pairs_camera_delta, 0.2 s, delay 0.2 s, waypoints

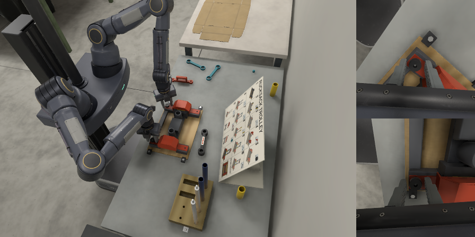R -130 105 1241, 10 59 80, 98 8 -18, 33. L -60 -76 1367, 10 59 80, 94 -31 12, 33. Base. Camera 1095, -10 -59 -80

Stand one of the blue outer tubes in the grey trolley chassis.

R: position x=-5 y=-7 z=-20 rotation rx=-0.2 ry=-0.6 rz=-0.5 grip=+4 | L: position x=-2 y=-23 z=-27 rotation rx=+0.1 ry=-0.5 rz=-0.5 | base forward=+0 left=-1 turn_left=+0.0
